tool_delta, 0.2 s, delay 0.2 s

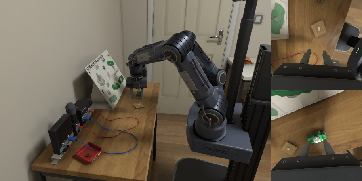R 23 560 1236, 0 100 0, 40 0 92, 47. L 0 529 1007, 0 100 0, 100 0 -7, 42. Base. Camera 631, -1 43 90, 100 1 0

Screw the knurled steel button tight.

R469507444500500479513 L500500500500500500500 B500500500
